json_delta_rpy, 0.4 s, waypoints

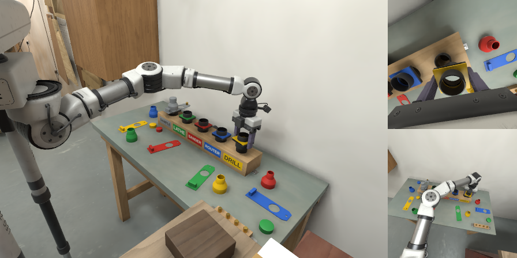R 894 19 135, -1 -1 -100, 21 -98 1, 65. Base. Camera 416 -662 640, 32 81 -49, 94 -35 3

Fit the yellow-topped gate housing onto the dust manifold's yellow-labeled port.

{"arm": {"position": {"x": 17.9, "y": 25.4, "z": -8.0}, "rotation": {"roll": 0.3, "pitch": -0.4, "yaw": 11.3}, "grip": 0.49}}
